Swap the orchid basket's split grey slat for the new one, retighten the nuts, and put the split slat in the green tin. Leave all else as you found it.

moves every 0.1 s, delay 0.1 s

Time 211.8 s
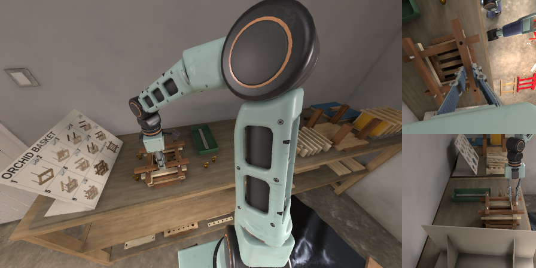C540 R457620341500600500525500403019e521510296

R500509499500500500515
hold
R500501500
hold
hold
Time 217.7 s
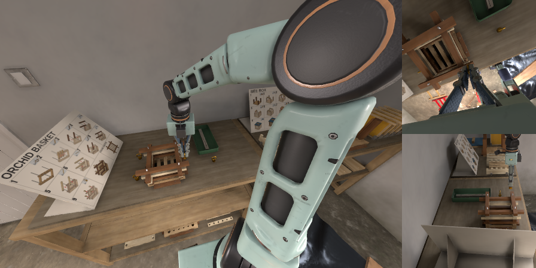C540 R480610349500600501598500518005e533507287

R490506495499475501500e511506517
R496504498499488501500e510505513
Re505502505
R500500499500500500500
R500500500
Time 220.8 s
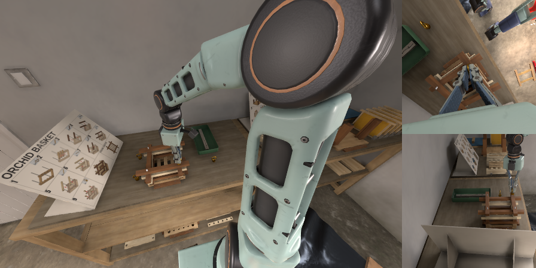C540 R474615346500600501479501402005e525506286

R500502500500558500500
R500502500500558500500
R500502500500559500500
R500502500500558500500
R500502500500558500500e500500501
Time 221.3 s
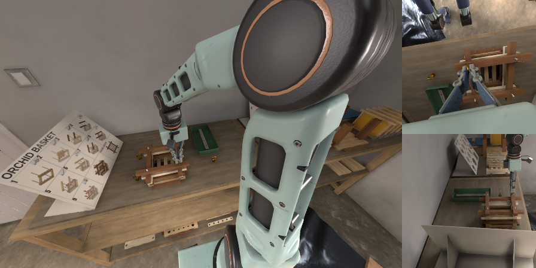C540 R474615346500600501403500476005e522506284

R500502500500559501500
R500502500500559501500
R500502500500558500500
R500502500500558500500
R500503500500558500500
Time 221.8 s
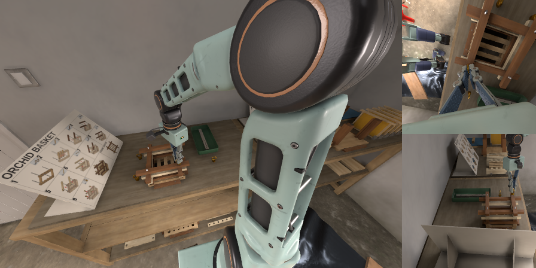C540 R474616346500600501436499577005e521506283

R500503500500558500500
R500503500500559500500
R500503500500554500536
R500503500500533500500
R500502500500512500500
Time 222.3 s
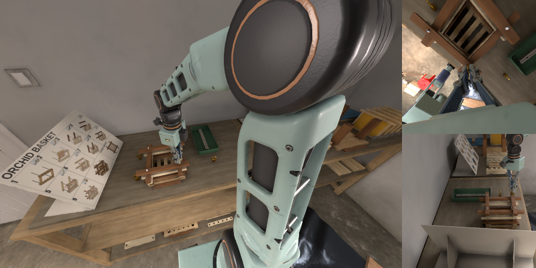C540 R474616346500600501538499593007e520506283

R500500500
hold
hold
R500500500500496500500
R500500500500475500500
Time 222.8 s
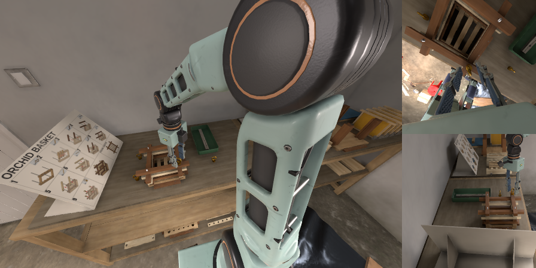C540 R474616346500600501548499588042e520506283

R500500500500453500500
R500500500500444500500
R500500500500442500500
R500500500500442500500
R500500500500443500500e505501504
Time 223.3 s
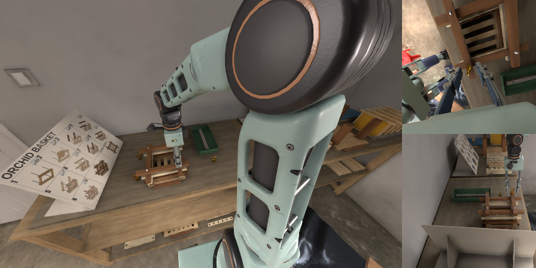C540 R474616346500600501468499595042e521506283

R500500500500442500500
R500500501500442500500
R500500500500442500500
R500500500500443500500
R500500500500442500500
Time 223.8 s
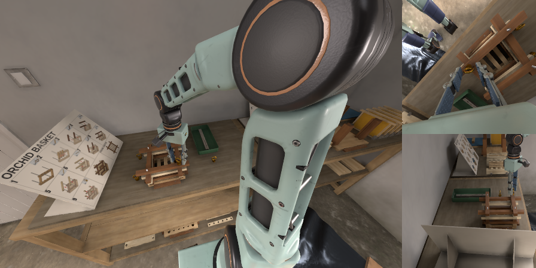C540 R474616346500600501401499515042e523506284

R500500500500442500500
R500500500500442500500
R500500500500442500500
R500500500500442500500
R500500500500443500500
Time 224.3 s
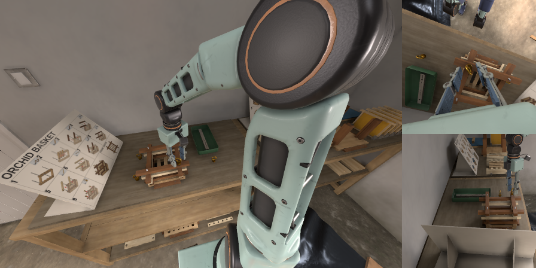C540 R474616346499600501443500418042e524506285

R500500500500443500500e507501505
R500500500501442500500
R500500500501442500500
R500500499500442500500
R500500500500442500500
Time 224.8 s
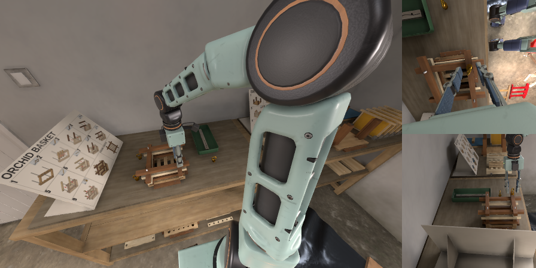C540 R474616346500600501547501412042e527507287

R500500500500442500500
R500500500500442500500e512503509
R500500500501442500500
R500500500501442500500
R499500500500446500460
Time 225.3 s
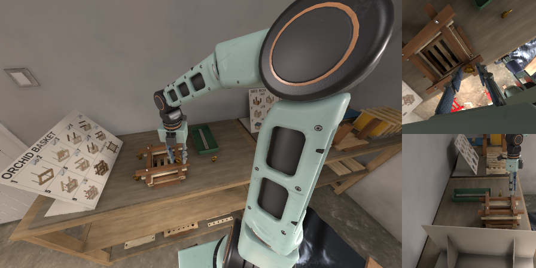C540 R474616346500600501600500503042e532508291

R500500501500468500460
R501500500500489500460
R500500499500498500465
hold
hold
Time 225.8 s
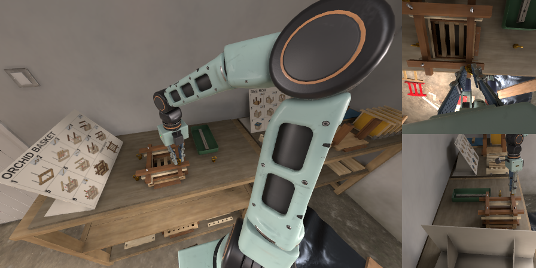C540 R474616346500600501585500553012e536510295

R500500500500501500500
hold
hold
hold
R500500500500525500500
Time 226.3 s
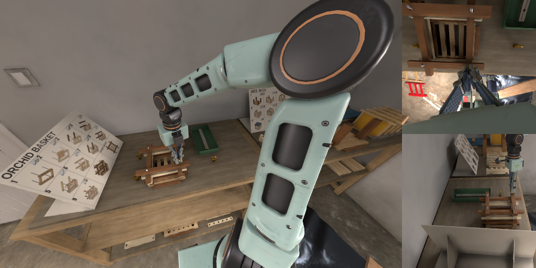C540 R474616346500600501585500553005e536510295

R500500500500549500500
R500500500500557500500
R500500500499557500500
R499501500499558500500
R499501500499557500500
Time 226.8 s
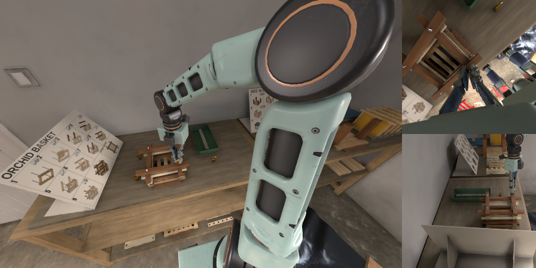C540 R474616346500600501593500464005e530508290

R499501500500558500500
R499501500500558500500
R499501500500558500500
R499501501500558500500
R499501501500558500500
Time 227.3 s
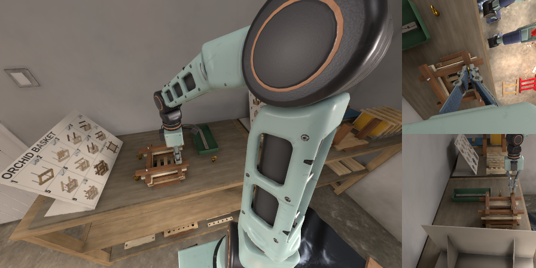C540 R474616346500600501509501400005e525507286

R499501501500558500500
R499501501500558500500
R499501501500558500500e500500501
R499501502500557500500
R500501502500557500500
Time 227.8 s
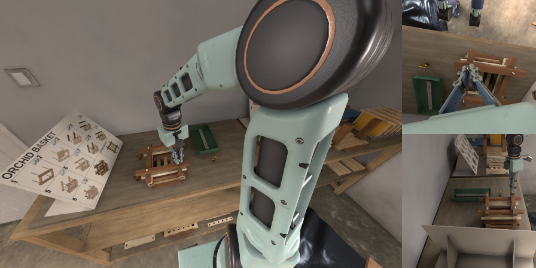C540 R474616346500600501415500447005e523506285

R500501502500558500500
R500501502500558500500
R500501502500558500500
R500501502500558500500
R501501502500559500500
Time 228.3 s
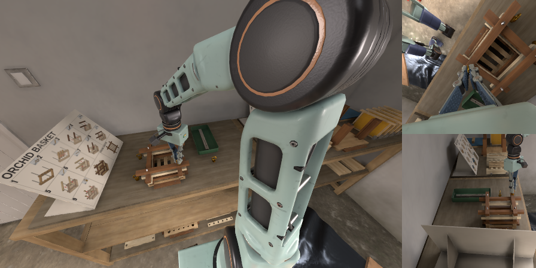C540 R474616346500600500414500552005e522506284

R501501501500558500500
R500501501500558500500
R500501501500558500500
R501502501500558500500
R501502500500554500536
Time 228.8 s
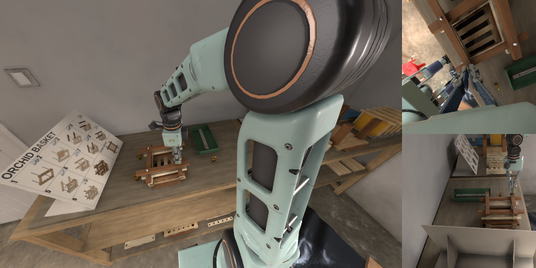C540 R474616346500600500508500600005e520506283

R501502500500534500500
R500501500500512500500
hold
hold
hold
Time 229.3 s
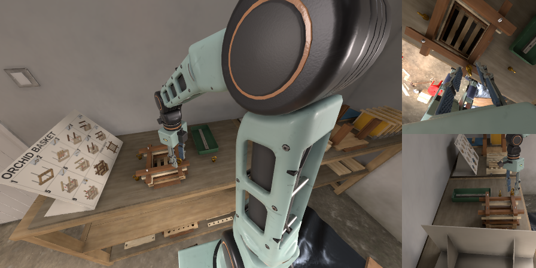C540 R474616346500600500547500588042e520506283

R500500500500496500500
R500500500500476500500
R500500500500454500500
R500500500500443500500
R500500500500442500500e505501503
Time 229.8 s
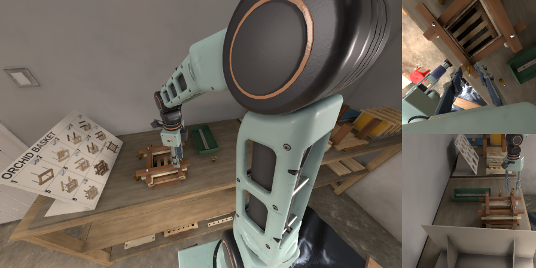C540 R474616346500600500502500600042e520506283

R500500500500443500500
R501500500500442500500
R500500499500442500500
R500500500500442500500
R500500500500442500500
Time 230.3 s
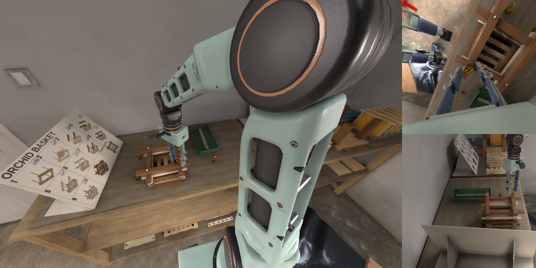C540 R474616346500600501412500547042e522506284

R500500500500441500500
R500500500500443500500
R500500500500442500500
R500500500500443500500
R500500500500442500500
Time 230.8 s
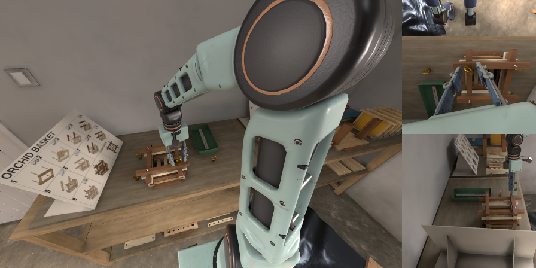C540 R474616346500600501419500441042e523506285

R500500500500442500500e506501505
R500500500500442500500
R501500500500442500500
R500500499500442500500
R500500500500443500500
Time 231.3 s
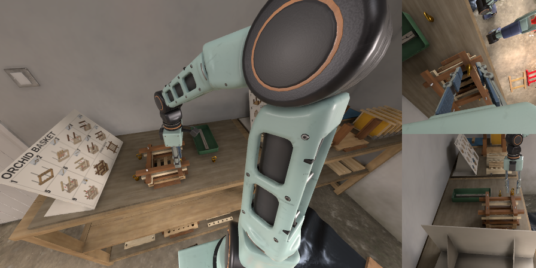C540 R474616346500600500517500401042e526507287

R500500500500443500500
R500500500500443500500
R500500500500441500500e510502507
R500500500501441500500
R500500500500442501500
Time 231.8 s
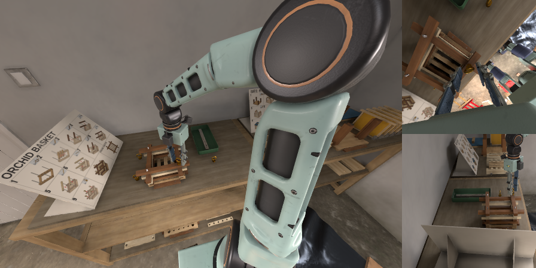C540 R474616346500600500596500471042e529507289

R500500499500443500500
R500500501500447500460
R500500500500467500460
R500500500500488500460
R500500499500498500465
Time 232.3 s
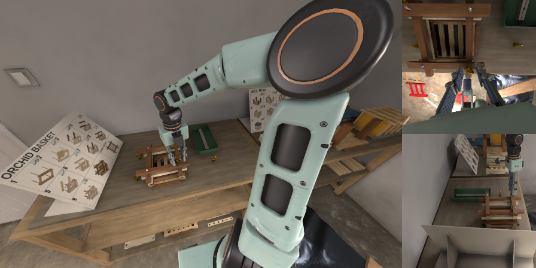C540 R474616346500600500585500553030e535509294

hold
R500500500500501500500
hold
hold
hold
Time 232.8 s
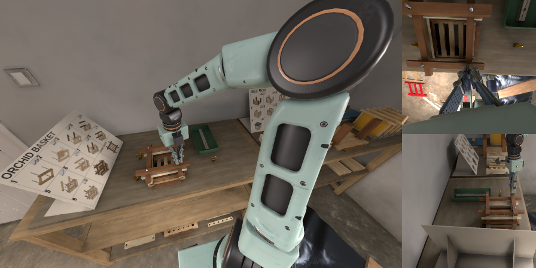C540 R474617346500600500585500553005e535509294

hold
R500500500500525500500
R500500500500549500500
R500500500500556500500
R500500500500558500500
R500500500500557500500
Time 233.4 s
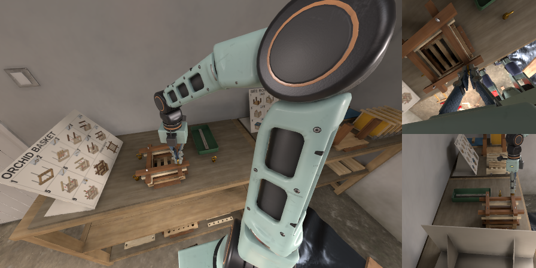C540 R474616346500600501599500485005e530508290

R500500500500557500500
R500500500499558500500
R500500500499558500500
R500500500500558500500
R500500500500557500500
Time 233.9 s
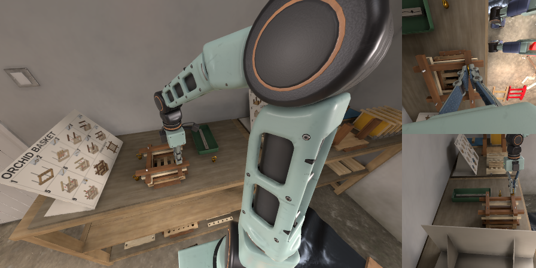C540 R474616345500600501531501405005e526507286

R500500500499557500500
R500500500500558500500
R500500500500558500500
R500500500500558500500
R500501500500558500500e500500501
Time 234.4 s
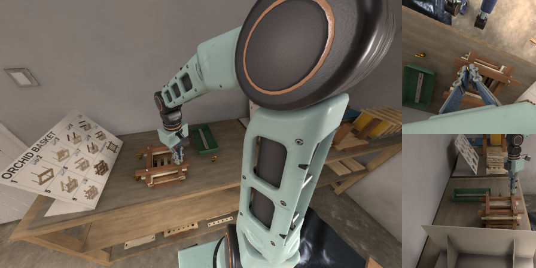C540 R474616345500600501429500429005e523506285

R500501501500558500500
R500501501500558500500
R500501500500558500500
R500501500500558500500
R500501500500558500500
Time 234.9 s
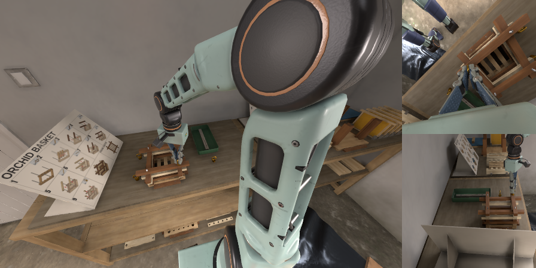C540 R474617346500600501405500532005e522506284

R500501500500558500500
R501501500500558500500
R501501500500558500500
R501501500500558500500
R501501500500558500500
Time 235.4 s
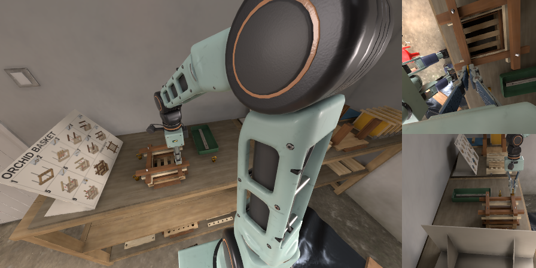C540 R474617346500600501486499599005e521506283

R501501500500553500536
R501501500500533500500
R500500500500512500500
R499500500
hold
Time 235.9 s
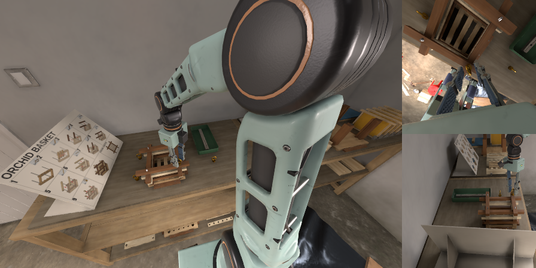C540 R474617345500600500548500588040e520506283

hold
R500500500500495500500
R500500500500475500500
R500500500500454500500
R500500500500444500500
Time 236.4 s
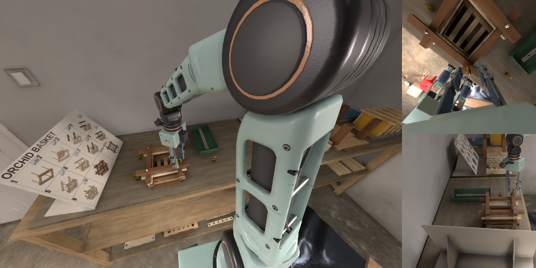C540 R474617346500600500523500597042e520506283

R500500500500442500500
R500500500500442500500
R500500500500443500500e505500503
R500500501500442500500
R500500501500442500500
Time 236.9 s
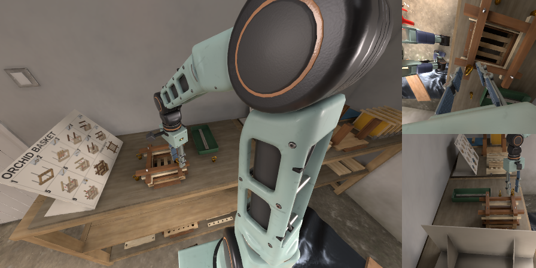C540 R474617346500600501424499565042e521506284

R499499500499441500500
R500499500499442500500
R501500500500443501500
R501501499500442500500
R500500500500442500500
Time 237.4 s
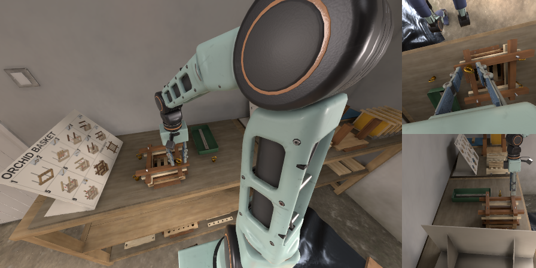C540 R474617346499600500408500460042e523506285

R499500501500443500500
R500500500500443500500
R500500499500442500500
R500500500500442500500e507501504
R500500500500442500500
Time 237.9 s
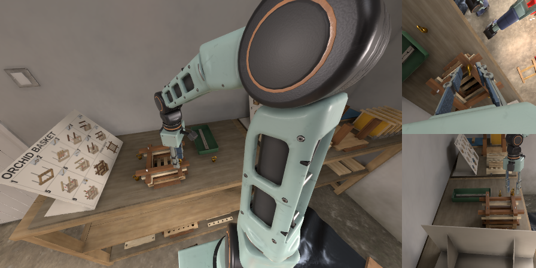C540 R474617346500600500495500400042e524506286

R500500500500443500500
R500500500500442500500
R500500500500442501500
R500500500500442501500
R500500500501442500500e511502508
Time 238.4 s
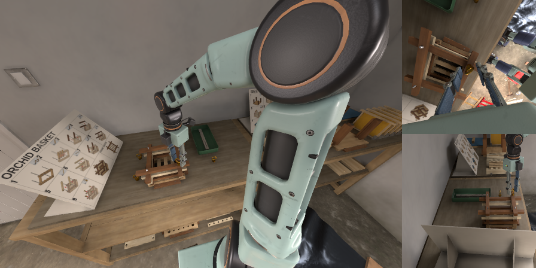C540 R474617346499600500587501450042e528507288

R500500500501442500500
R501500500500443500500
R500500500500446500460
R499500501500467500460
R500500500500489500460
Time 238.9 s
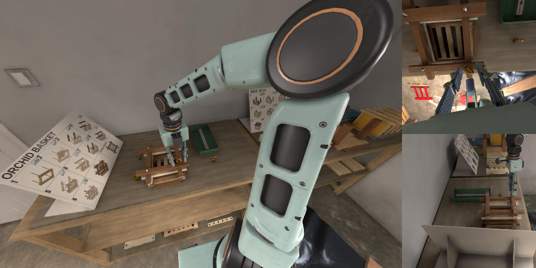C540 R474617346500600501587500549037e534509294

hold
hold
hold
hold
hold
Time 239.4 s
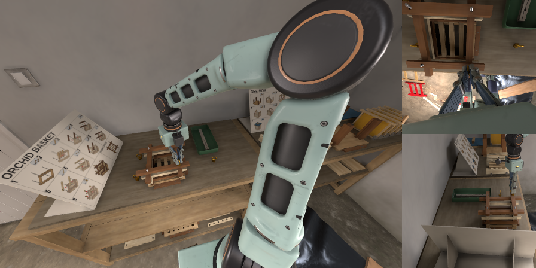C540 R474617346500600501585500553005e535509294

hold
hold
R500500500500524500500
R500500500500549500500
R500500500500558500500
R500500500499557500500
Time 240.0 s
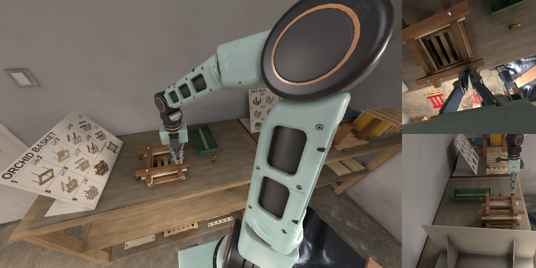C540 R474617346500600501600500508005e532508292

R500500500499558500500
R499500500499557500500
R499500500499557500500
R499500500499558500500
R500500500500559500500
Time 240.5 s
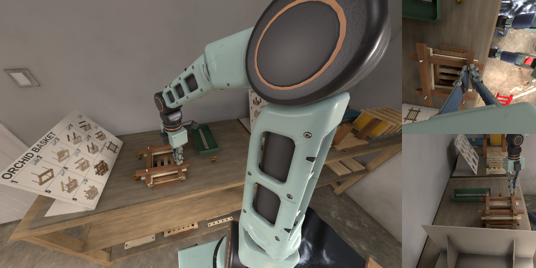C540 R474617346500600500552500415005e526507287

R500500501500559500500
R500500501500558500500
R500500501500558500500
R500500500500558500500
R500501500500558500500
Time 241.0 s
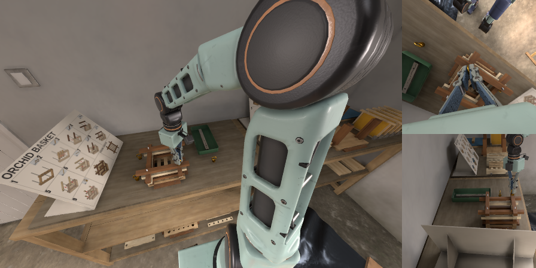C540 R474617346500600501446500416005e524506285

R500501501500557500500
R500501501500558500500
R500501501500558500500
R500501501500559500500
R500501501500558500500e501501501
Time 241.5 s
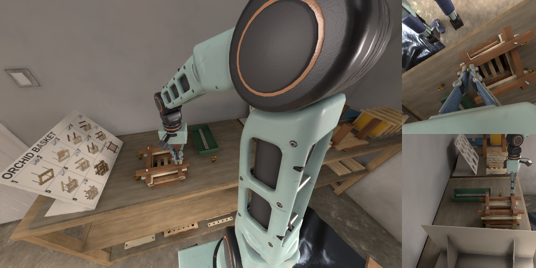C540 R474617346500600501401500510005e522506284

R501501501500558500500
R501501500500559500500
R501501500500558500500
R501501500500558500500
R501501500500558500500
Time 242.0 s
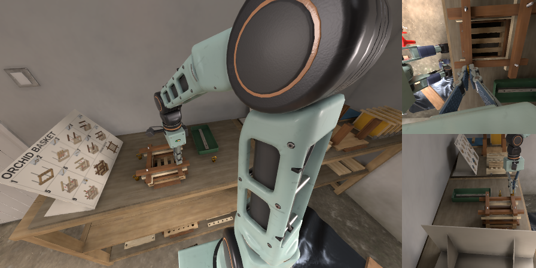C540 R474617346500600501465499594005e521506284

R501501499500557500500
R501501499500553500536
R501501499500533500500
R500500500500511500500
R500500500
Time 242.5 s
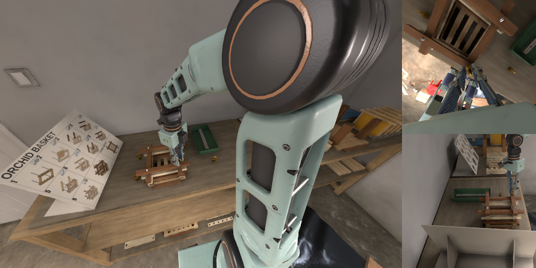C540 R474617346500600501547500588026e520506283

R500500500500500500500
hold
R500500500500496500500
R500500500500476500500
R500500500500454500500
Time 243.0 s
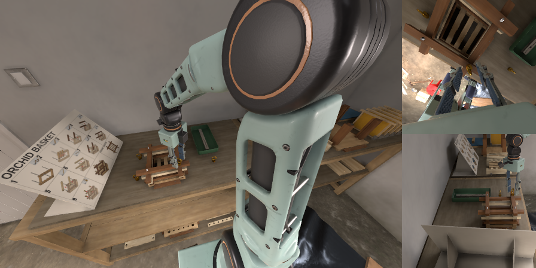C540 R474617346500600500541500591042e520506283

R500500500500445500500
R500500500500443500500
R500500500500442500500
R500500500500443500500
R500500500499443500500
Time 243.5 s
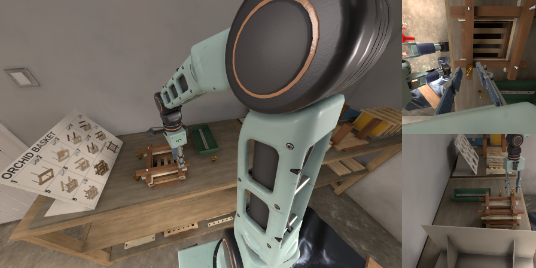C540 R474617346500600501441499581042e521506283

R500500500499443500500
R500500500500443500500e505500503
R500500499500443500500
R500500500500443500500
R500500500500447501460
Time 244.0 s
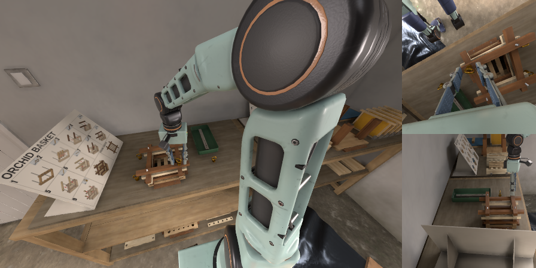C540 R474617345500600500401500485042e522506285

R500500500500468500460
R500500500500488500460
R500500500500498500466
R500500500
R500500500500501500500
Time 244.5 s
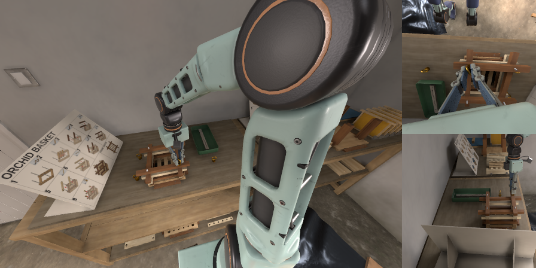C540 R474617345500600501415500447006e523506285

hold
hold
hold
hold
R500499500500523500500
R500499500500546500500
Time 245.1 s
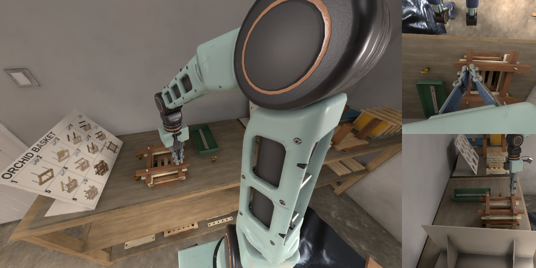C540 R474617346500600501413500452005e523506285

R500500500500553500500
R500500500500551500500
R500500500500532500500
R501500500500512500500
hold
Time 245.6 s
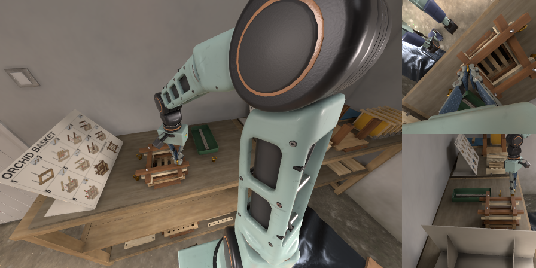C540 R474617345500600501403500524005e522506284

hold
R501500500500502500524
hold
hold
hold
